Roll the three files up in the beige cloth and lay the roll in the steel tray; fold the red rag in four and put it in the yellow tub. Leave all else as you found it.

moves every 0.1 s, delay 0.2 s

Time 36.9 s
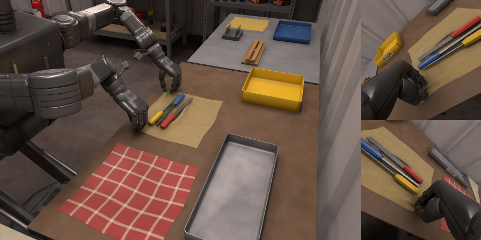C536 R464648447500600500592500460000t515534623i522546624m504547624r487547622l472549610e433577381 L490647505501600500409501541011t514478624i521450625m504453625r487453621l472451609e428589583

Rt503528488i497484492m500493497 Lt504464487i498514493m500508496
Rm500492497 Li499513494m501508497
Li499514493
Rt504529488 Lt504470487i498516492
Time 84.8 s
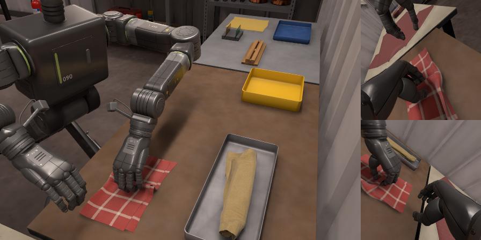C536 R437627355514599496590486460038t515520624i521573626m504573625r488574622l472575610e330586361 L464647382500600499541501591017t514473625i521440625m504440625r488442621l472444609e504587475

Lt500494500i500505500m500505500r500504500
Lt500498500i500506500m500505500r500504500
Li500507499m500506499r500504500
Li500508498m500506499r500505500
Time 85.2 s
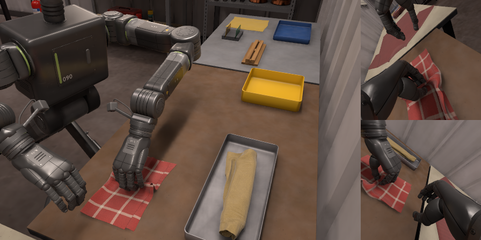C536 R437627355514599496590486459038t515520624i521573626m504573625r488574622l472575610e330586361 L463647382500600499541501591008t514468625i521445626m504446626r488447621l472451609e504587475

Lt501490498m500502499
Lt502477493i499511496m500504497
Lt504466487i498516493m500508496
Lt505464484i498518492m501509495
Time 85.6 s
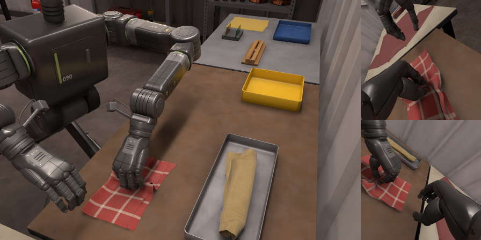C536 R437627355514599496590486459038t515520624i521573626m504573625r488574622l472575610e330586361 L463647382500600499541501591005t514468625i521449626m504448626r488452622l472451609e504587475

Lm501510495
hold
Li498518492
hold
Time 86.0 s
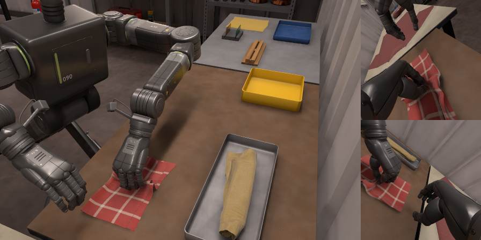C536 R437627355514599496590486460038t515520624i521573626m504573625r488574622l472575610e330586361 L463647382500600499541501591000t513464625i521450625m504449625r488452622l472451609e504587475

L501503502
L501497502
L501490502
L500484502
L500483502
L500488502
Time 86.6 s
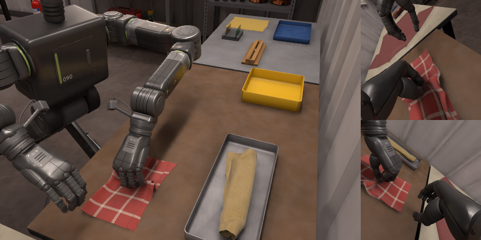C536 R437627355514599496590486459038t515520624i521573626m504573625r488574622l472575610e330586361 L464644382500600499541501591000t512464625i520450625m504449625r488452622l472451609e504586476

L500494501
hold
hold
hold
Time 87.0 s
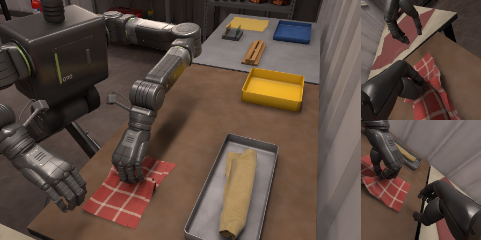C536 R437627355514599496590486459038t515520624i521573626m504573625r488574622l472575610e329586361 L464642382500600499541501591000t512464625i520450625m504449625r488452622l472451609e504584476

L500485503
L502470506500499500500
L508458513500494500500e505472514
L513455522500489500500e508467522
L518453530500486500500e510464531
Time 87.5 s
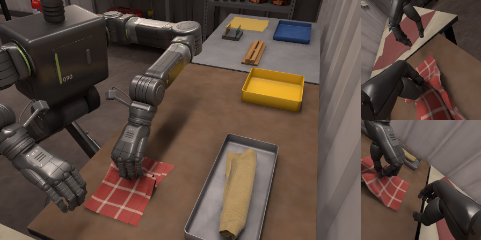C536 R437627355514599496590486460038t515520624i521573626m504573625r488574622l472575610e329586361 L464634383500600499540501592000t512464625i520450625m504449625r488452622l472451609e506579479

L521457535500485500500e510469535
L525461539500483500500e510472541
L527469543500483500500e510476545
L529479547500483500500e509484549
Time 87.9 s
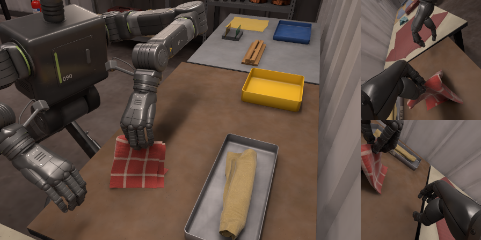C536 R437627355514599496590486460038t515520624i521573626m504573625r488574622l472575610e329586361 L471619393500600499524501597000t512464625i520450625m504449625r488452622l472451609e509568489

L531489550501483500500e508491551
L531495551501484501500e506495554
L532498551501485500500
L532499551500485500500
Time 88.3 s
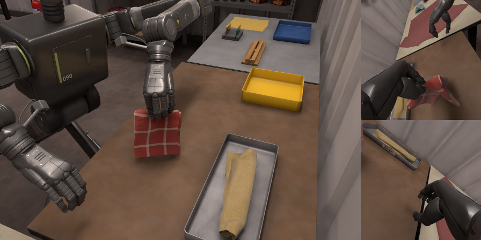C536 R437627355514599496590486460038t515520624i521573626m504573625r488574622l472575610e329586361 L484609414500600499497501600000t512464625i520450625m504449625r488452622l472451609e514561515

L532499550500485500500
L532499551501484500500e494505552
L531499551501484500500
L531499551501484500500
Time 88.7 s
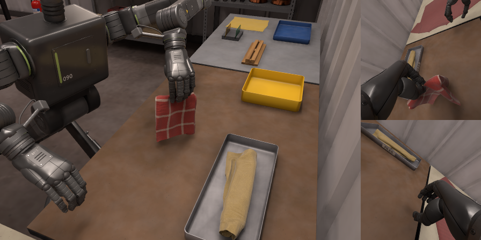C536 R437627355514599496590486460038t515520624i521573626m504573625r488574622l472575610e329586361 L496609431500600499479501598000t512464624i520450625m504449625r488452622l472451609e514563531

L531499550501485500500
L532498550501485500500
L532498550500485500500
L532499551500484500500e480517541
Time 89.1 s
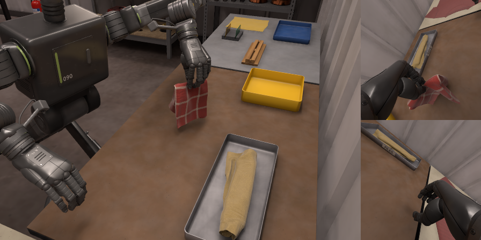C536 R437627355514599496590486460038t515520624i521573626m504573625r488574622l472575610e329586361 L510609454500600499455500589000t512464624i520450625m504449625r488452622l472451609e509569556

L532499551501484500500e479515537
L532499551501484500500e479516532
L532499550501484500500e479517530
L531499549500485500500
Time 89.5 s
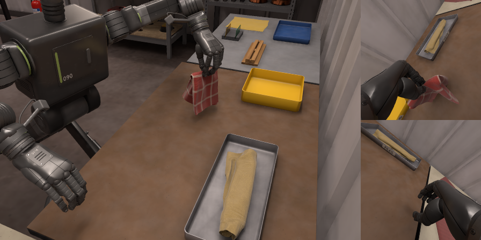C536 R437627355514599496590486460038t515520624i521573626m504573625r488574622l472575610e329586361 L524609474500600499437500577000t512464624i520450625m504449625r488453622l472451609e500576572

L530499547500485499500
L519500531501490499500
L508499513501496500500
Lt507467485
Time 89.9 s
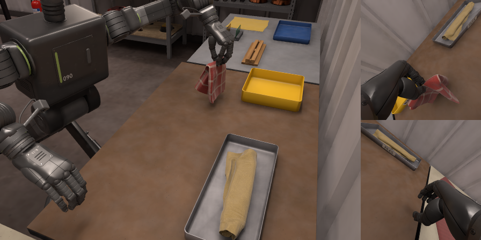C536 R437627355514599496590486460038t515520624i521573626m504573625r488574622l472575610e329586361 L535609491500600499424501564000t512464624i520450625m504449625r488453622l472451609e494582580

hold
hold
hold
hold
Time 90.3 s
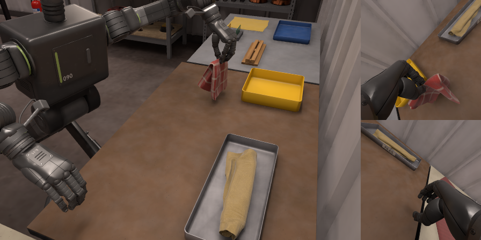C536 R437627355514599496590486459038t515520624i521573626m504573625r488574622l472575610e329586361 L537609494500600500421500562000t512464624i520450625m504449625r488453622l472451609e493583581

L500500498
hold
hold
hold
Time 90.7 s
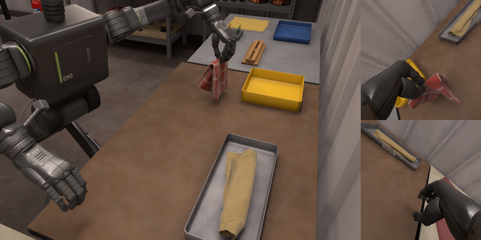C536 R437627355514599496590486460038t515520624i521573626m504573625r488574622l472575610e329586361 L537609494500600500421500562000t512464624i520450625m504449625r488453622l472451609e494582581

L501499503500499500500
L512498519500494500500
L524498538500488500500
L531499549500484500500
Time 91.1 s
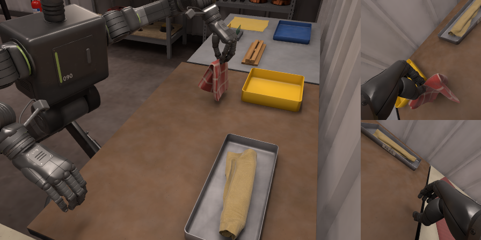C536 R437627355514599496590486460038t515520624i521573626m504573625r488574622l472575610e329586361 L538609494500600500421500561000t512464624i520450625m504449625r488453622l472451609e493583582

L532500548500484500500
L537501537500487499500
L542504523500490499500
L545506503
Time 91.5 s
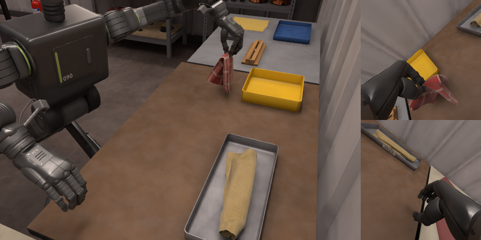C536 R437627356514599496590486460038t515520624i521573626m504573625r488574622l472575610e329586361 L550609512500600499410500544000t512464624i520450625m504449625r488453622l472451609e488587586

L544508489500498498500
L544510482
Re500501500 L542512482500500498500e523485475
L541514482500500498500
